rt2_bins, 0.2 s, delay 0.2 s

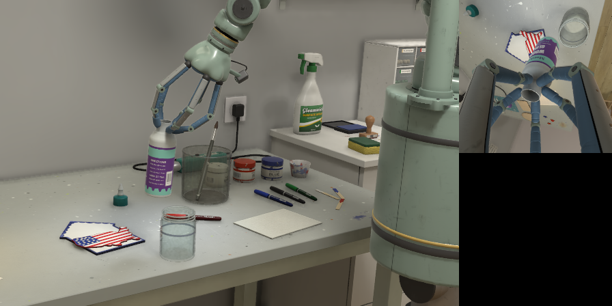R 386 425 268, 31 38 -87, -56 81 15, 25, tips 0 -17 189, 12 -4 186, 9 12 187, -15 20 190, -25 -8 191. Camera -903 1176 602, 79 -56 -25, -56 -82 5

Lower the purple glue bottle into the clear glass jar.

0 118 126 128 128 128 130 241 128 128 128 128 128 128 128 129 129 128 128 128 128 128 128
